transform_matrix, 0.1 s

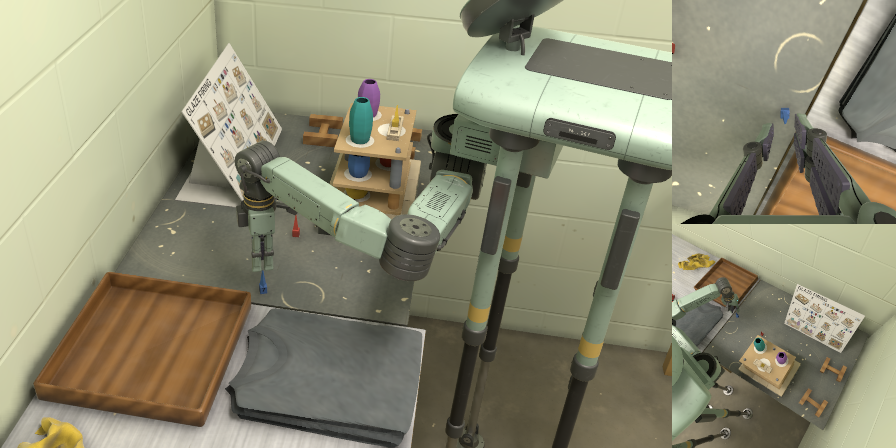R 562 287 96, 0 0 -100, -62 79 0, 26. Base. Camera -119 1433 1158, 33 -74 -59, -91 -42 3
matrix: -0.786 -0.619 -0.001 0.562 -0.619 0.786 -0.005 0.287 0.003 -0.003 -1.000 0.096; gripper: 0.026
base: 0.000 0.000 0.000

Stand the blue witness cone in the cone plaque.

matrix: -0.785 -0.619 -0.001 0.560 -0.619 0.785 -0.005 0.287 0.004 -0.003 -1.000 0.076; gripper: 0.030
